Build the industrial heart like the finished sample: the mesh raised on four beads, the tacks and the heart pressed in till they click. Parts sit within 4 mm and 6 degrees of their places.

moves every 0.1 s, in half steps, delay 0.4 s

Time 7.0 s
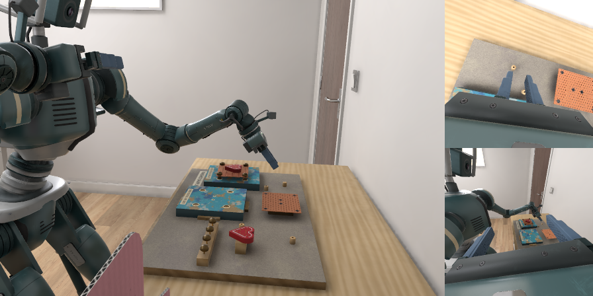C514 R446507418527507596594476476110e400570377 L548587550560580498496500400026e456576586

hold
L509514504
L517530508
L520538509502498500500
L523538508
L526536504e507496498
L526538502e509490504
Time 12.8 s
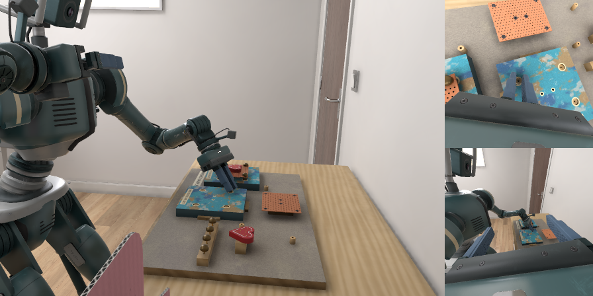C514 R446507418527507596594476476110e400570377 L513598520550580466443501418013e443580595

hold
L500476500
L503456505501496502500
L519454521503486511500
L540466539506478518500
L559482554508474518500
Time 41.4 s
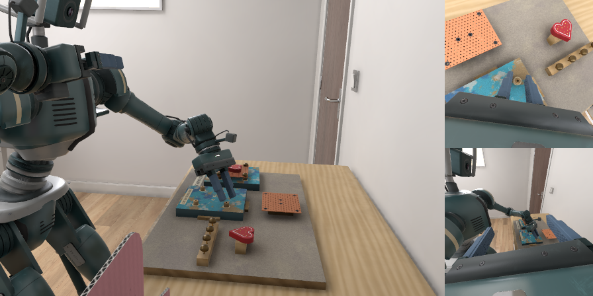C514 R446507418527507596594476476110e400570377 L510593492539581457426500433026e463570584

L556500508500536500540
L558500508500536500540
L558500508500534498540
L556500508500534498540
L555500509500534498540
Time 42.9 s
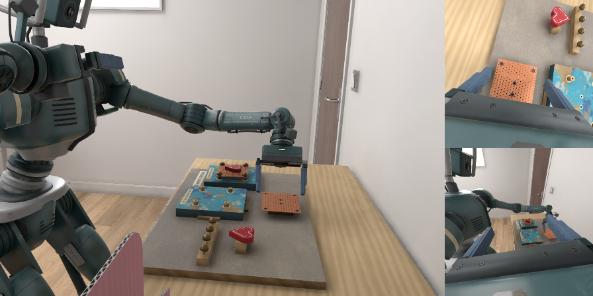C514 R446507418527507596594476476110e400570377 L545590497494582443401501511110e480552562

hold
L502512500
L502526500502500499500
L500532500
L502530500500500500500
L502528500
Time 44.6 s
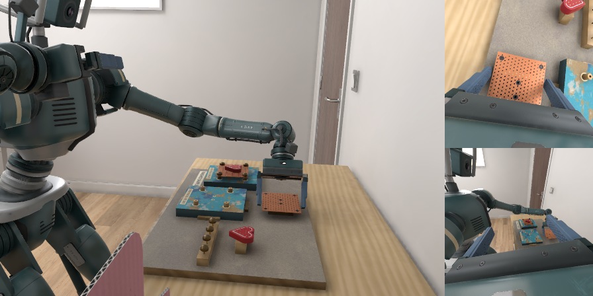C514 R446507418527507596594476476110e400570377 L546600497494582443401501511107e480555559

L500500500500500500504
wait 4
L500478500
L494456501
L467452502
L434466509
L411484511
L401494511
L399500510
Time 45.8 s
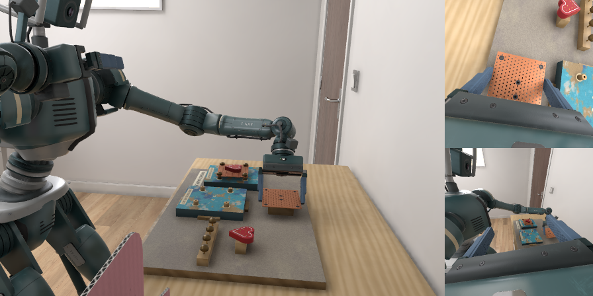C514 R446507418527507596594476476110e400570377 L546596497494582443401501511104e480554560

L399500510
L401500511
L407502510
L424510508e464512537
L445514505
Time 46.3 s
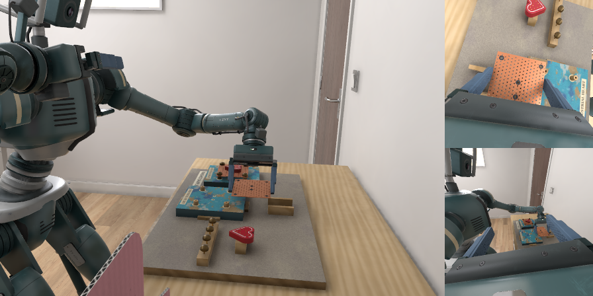C514 R446507418527507596594476476110e400570377 L523591500495582443401501510104e471560581

L470516503500502500500
L487512501
L496508501
hold
hold
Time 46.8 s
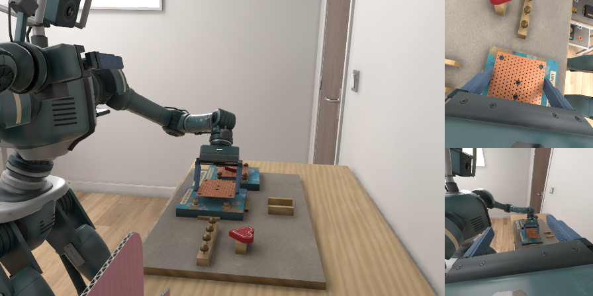C514 R446507418527507596594476476110e400570377 L500593502495582443401501511104e461563594

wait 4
L502504500
L502508499
L500510500
L500508500
hold
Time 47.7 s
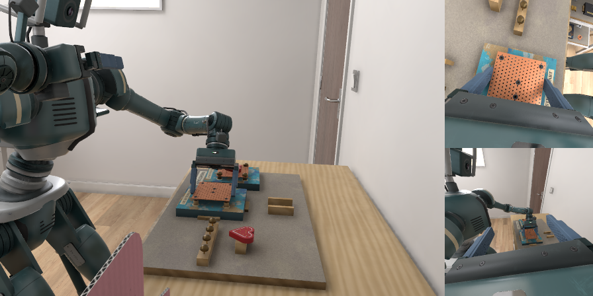C514 R446507418527507596594476476110e400570377 L499595503494582443401501511104e460563595

L500502500
hold
hold
L500500500500500500510
hold
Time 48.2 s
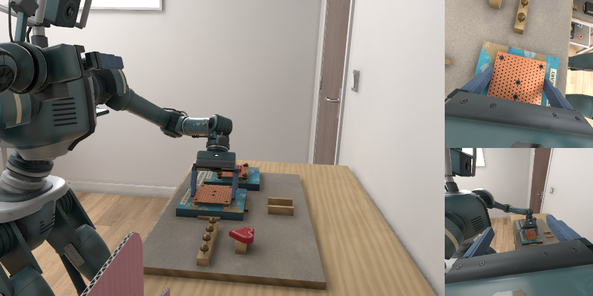C514 R446507418527507596594476476110e400570377 L499597502494582443401501511104e459564595

hold
hold
hold
hold
L500482500500498500500
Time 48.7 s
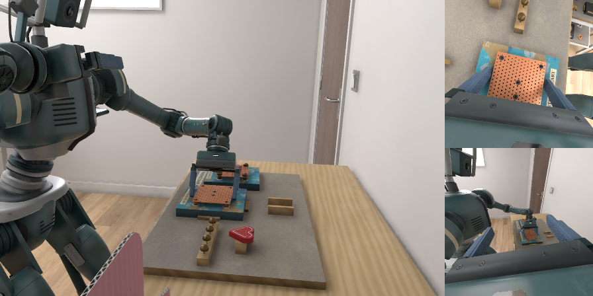C514 R446507418527507596594476476110e400570377 L499597502494582443401501511110e459564595

L500462498500494500500
L502456490500484500500
L501464480502474500500
L499478463502468500500
L498492448500466500460
L498498442500466500460
L498500440500466500460
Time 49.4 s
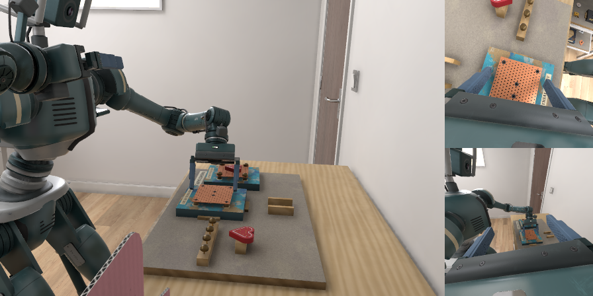C514 R446507418527507596594476476110e400570377 L499590501499582443400501502110e460562595

L498500440500466500460
L496502441502466500460
L497502444502466500460
L499500446500468500463
L498500458500476500500
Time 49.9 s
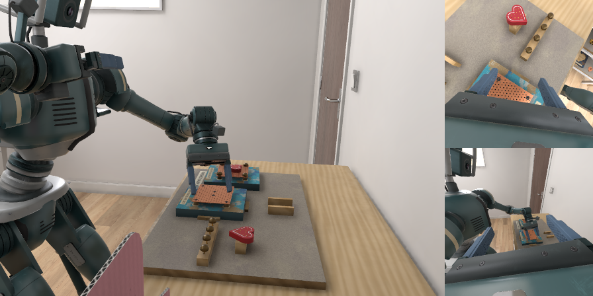C514 R446507418527507596594476476110e400570377 L498588486517582446404501471082e465566585

L497500470500482500500
L498500481500488500500
L498500489
hold
hold
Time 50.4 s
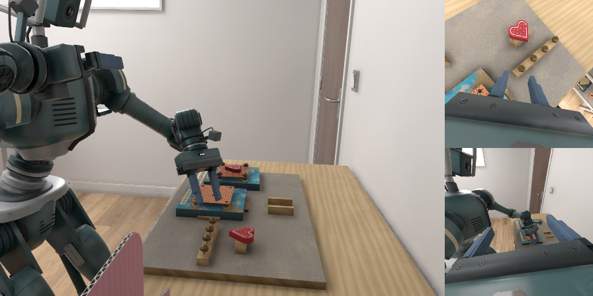C514 R446507418527507596594476476110e400570377 L498588473531583453416501446037e469570569

hold
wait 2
L506512493
L510526486
L513532482
L512532484500498500500
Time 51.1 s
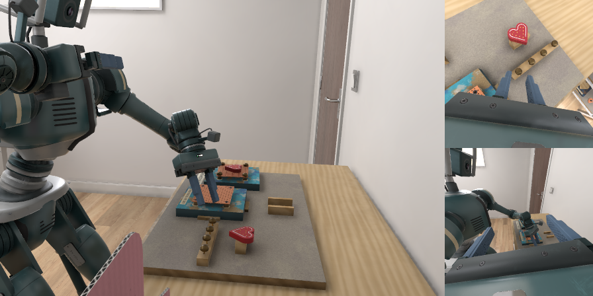C514 R446507418527507596594476476110e400570377 L497588471533583454418501443031e470571565

L510528486
L507522487
L506512493
hold
hold
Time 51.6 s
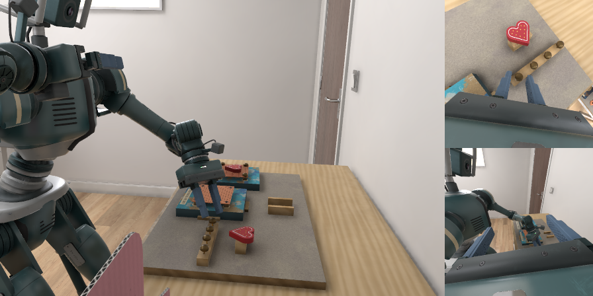C514 R446507418527507596594476476110e400570377 L500595467533583455418501442031e469573563

L500498500500500500479
L500500500
hold
hold
hold
hold
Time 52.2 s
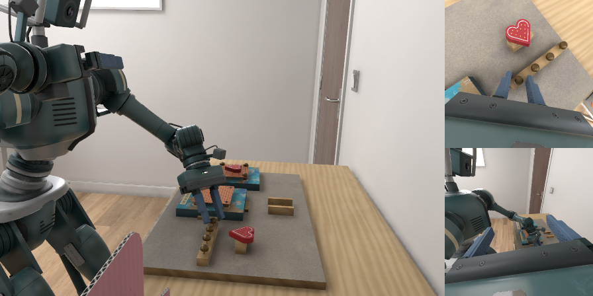C514 R446507418527507596594476476110e400570377 L501598466533583455418501442030e469574561

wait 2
L500478500
L500454502
L495434513500502500500
L487432530500504500500
L474454557500504500500
L464482580500504498500
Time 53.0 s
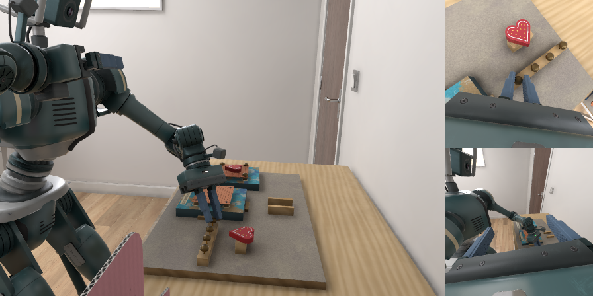C514 R446507418527507596594476476110e400570377 L501596466533583455418501442018e469573561

L462498589500504498500
L462506587500504500500
L469512569500504500500
L478516548502504500500
L487518528
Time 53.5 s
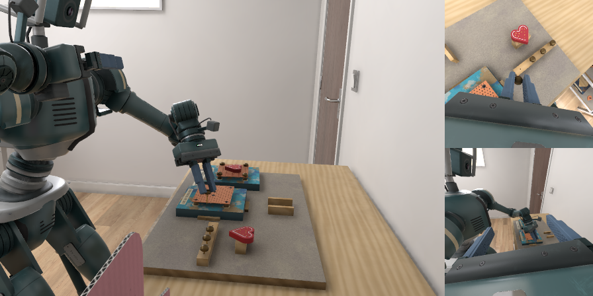C514 R446507418527507596594476476110e400570378 L496582477533582454417502445018e470568571

L495516511
hold
L500502500
hold
hold
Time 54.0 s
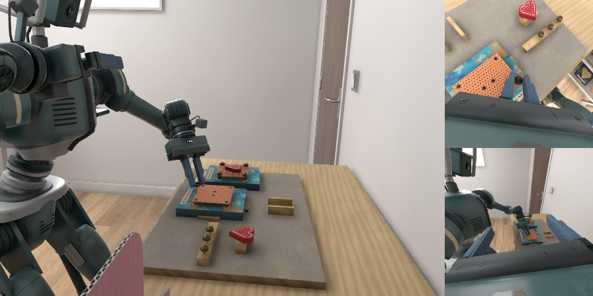C514 R446507418527507596594476476110e400570378 L489585494531583453415502447018e461567589

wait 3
L500504500
L500508500
L500510500
L502510500
L500510500
L500512500
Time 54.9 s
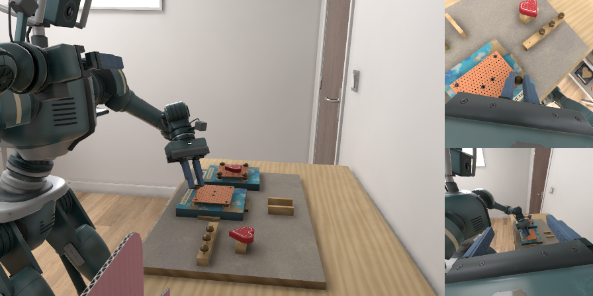C514 R446507418527507596594476476110e400570377 L488587494531583453415502447018e461567590

L500512500
L500510502
L500510502
L500510500
L500512500
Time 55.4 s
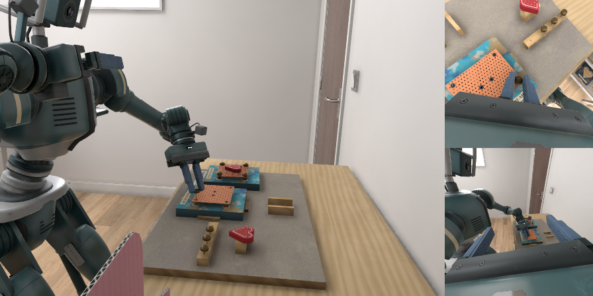C514 R446507418527507596594476476110e400570377 L488590494531583453415502447018e460568590

L500512500
L500510500
L500510500
L500508500
hold
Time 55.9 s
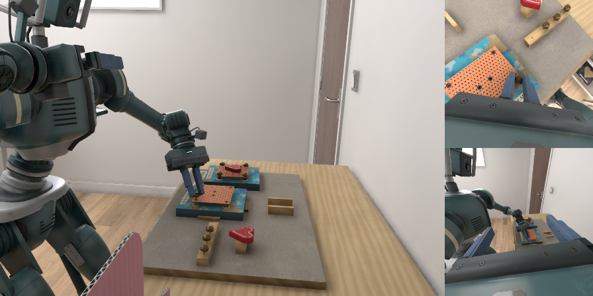C514 R446507418527507596594476476110e400570377 L488593495531583453415502447018e458569591

hold
hold
L500500500498500500510
L500500500498500500507
hold
hold
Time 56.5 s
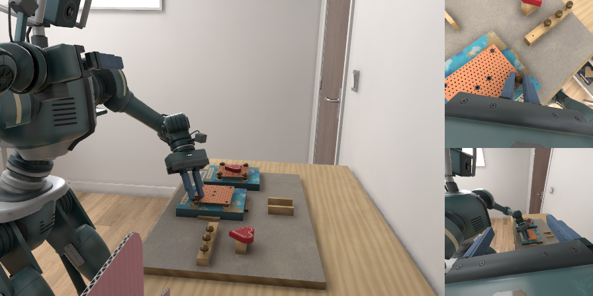C514 R446507418527507596594476476110e400570377 L488595494531583453415502447018e457570591

L500492498
L501478496
L500476498500500500475
L500488500
hold
hold
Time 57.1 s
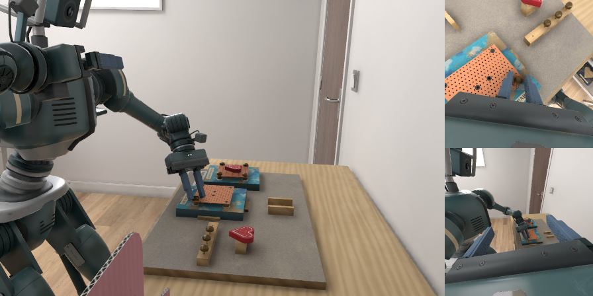C514 R446507418527507596594476476110e400570377 L488594494531582452415502447025e457570592

hold
hold
L500502500
L500508500
L500514500
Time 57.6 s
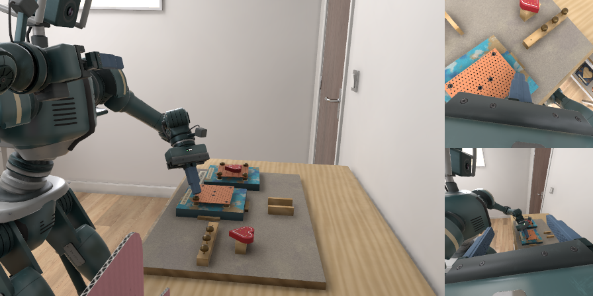C514 R446507418527507596594476476110e400570377 L489591494531582452415502447000e459569591

L500516500
L500518502502500500500
L499522504
L497524503
L497522505
hold
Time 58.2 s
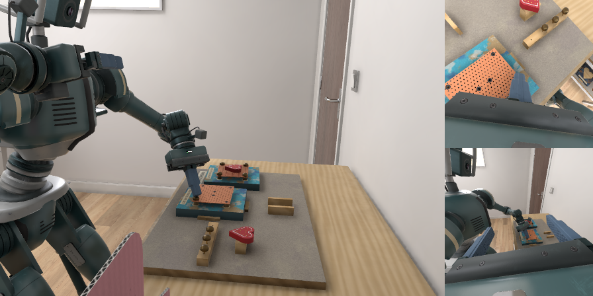C514 R446507418527507596594476476110e399570377 L489592494532582452415502447000e458570591

hold
hold
L494502507
L496484501
L508474469501498502500
L516474436
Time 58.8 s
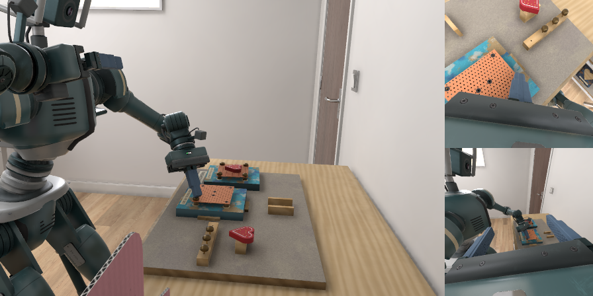C514 R446507418527507596594476476110e399570378 L489593493533581451415503447000e457570591

L518488418500498502500
L521496413500496502531
L519500412
L519500416498498500500
L515500432498498500500
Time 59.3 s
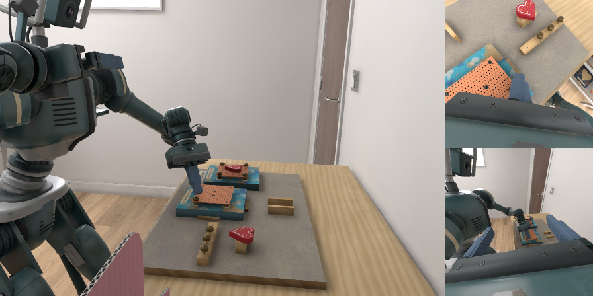C514 R446507418527507596594476476110e400570377 L490589487532582453415502447000e463571583

L512498451
L508498469
L504500483
hold
hold
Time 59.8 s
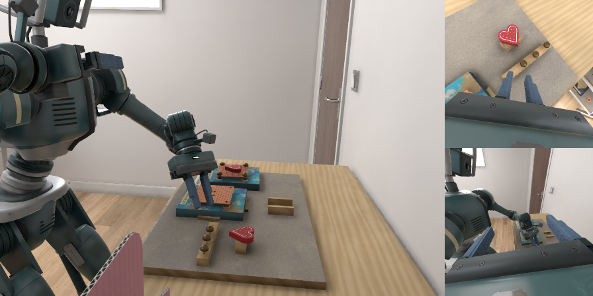C514 R446507418527507596594476476110e400570377 L495588464532582453417501445030e470572559

L500500500
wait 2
L504512493
L510526486
L512532484500498500500
L512532484
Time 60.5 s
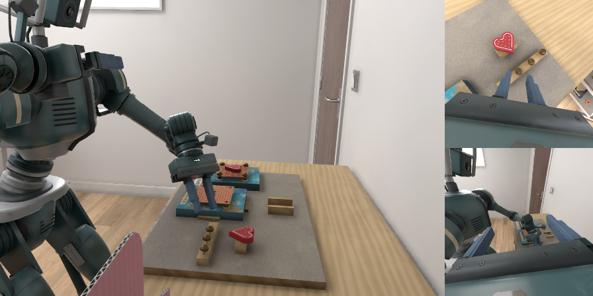C514 R446507418527507596594476476110e400570377 L496588460532582453417501444031e471572555

L510528484
L509522488
L506512493
hold
hold
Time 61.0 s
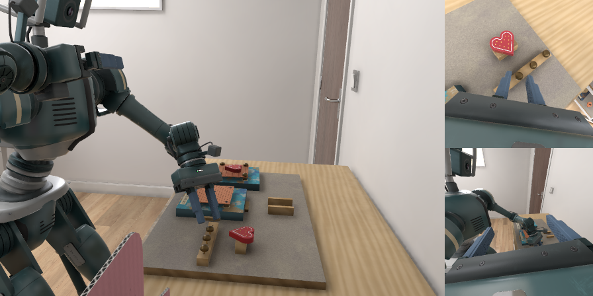C514 R446507418527507596594476476110e400570377 L499594456533582453417501444031e470573553

L500500500500500500479
hold
hold
hold
hold
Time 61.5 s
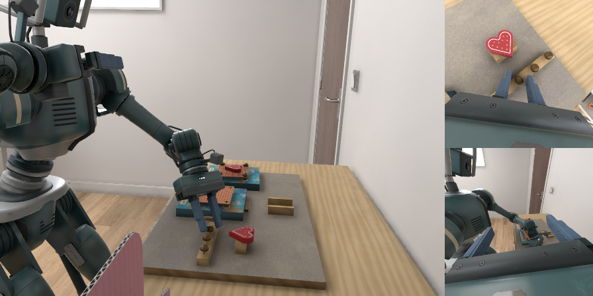C514 R446507418527507596594476476110e400570377 L500597454533582453417501444031e469574551

hold
L500476500
L499452504
L502434515500494500500
L508432533500488500500
L513454563500486500500
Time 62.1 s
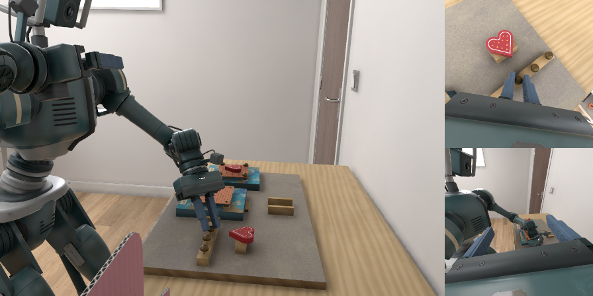C514 R446507418527507596594476476110e400570377 L500597454533582453417501444018e469574551

L517484591500486500500
L520498602500486498500
L520502602500486498500
L518502601500486500500
L518500601500486500500
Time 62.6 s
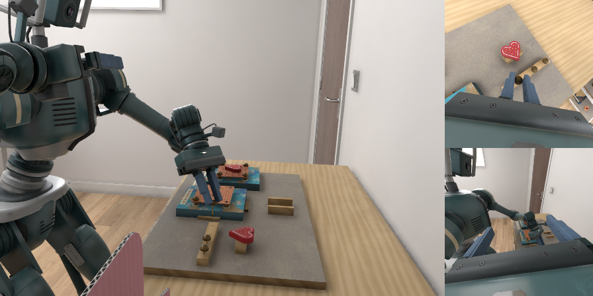C514 R446507417527507596594476476110e400570377 L501583462536582455422501438018e473569555

L518500601500486500500
L520502602500486500500
L518502601500486500500
L518504593500486498500
L514510576500488498500
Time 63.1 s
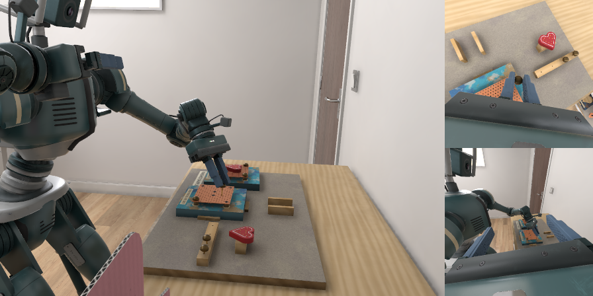C514 R446507418527507596594476476110e400570378 L507582491543581460431501428018e467568580

L511514554500492500500
L506516532500494500500
L503514513
hold
L500504500
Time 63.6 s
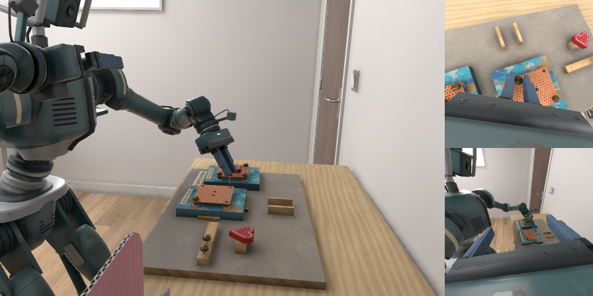C514 R446507418527507596594476476110e400570378 L512583516548581465440501420018e455562600

hold
hold
hold
hold
hold
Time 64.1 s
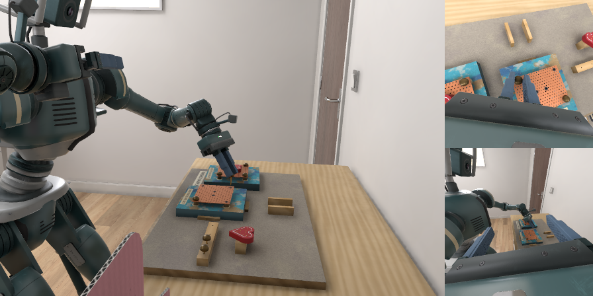C514 R446507418527507596594476476110e400570377 L513586521549581467443501418018e452561604

L500502500
L500506500
L500510500
L500510500
L500510500
L500512500
L500512500
L500510500
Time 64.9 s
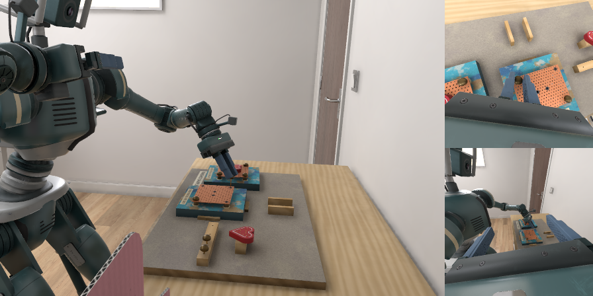C514 R446507418527507596594476476110e400570377 L513588521549581467443501418018e452562604

L500510500
L500512500
L500512500
L498510500
L498510500
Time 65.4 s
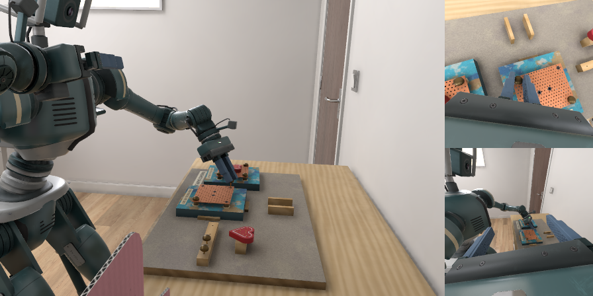C514 R446507418527507596594476476110e400570377 L513591521549581467443501418018e451562604

L500512500
hold
L500504500
hold
hold
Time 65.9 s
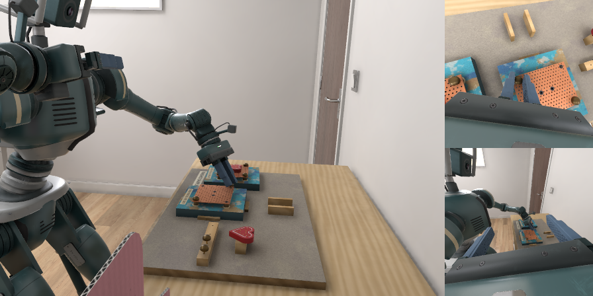C514 R446507418527507596594476476110e400570377 L513594521549581467443501418018e450563604

L500500500500500500510
L500500500500500500507
hold
hold
L500498500
L502486500
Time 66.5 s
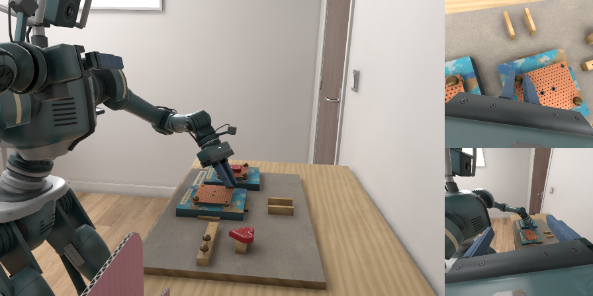C514 R446507418527507596594476476110e400570377 L513595521549581467442501418022e450564604

L502474499
L500480498
hold
hold
L502500500500500500475
hold
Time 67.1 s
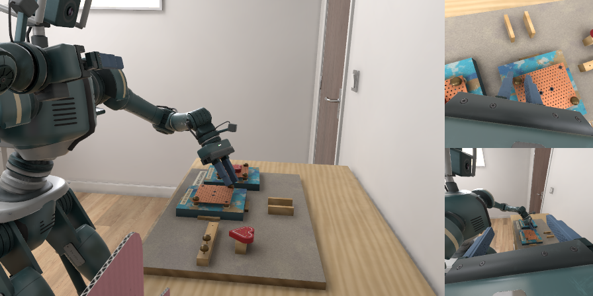C514 R446507418527507596594476476110e400570377 L513592520549581467442501418025e451563604

hold
hold
hold
hold
hold
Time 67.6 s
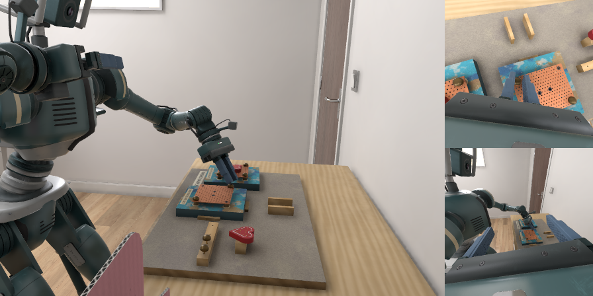C514 R446507418527507596594476476110e400570377 L513591520549581467442501418012e451563604

L500504500
L500510500
L500518500
L500520500
L498526501
L495528503
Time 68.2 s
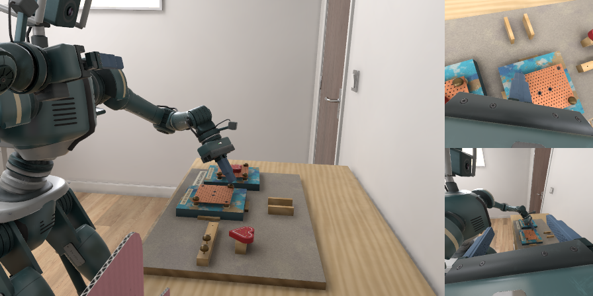C514 R446507418527507596594476476110e400570377 L513591520549581467442501418000e451563604

L493528504
hold
hold
L493504504
L492484498504502507500
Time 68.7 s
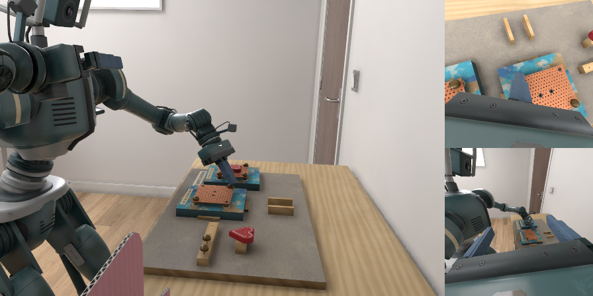C514 R446507417527507596594476476110e399570378 L514593520551579465442501418000e450564604

L489474462501508504500
L481474425500514502500
L476488406502516500500
L477498400502514500531
L476500397500514500500
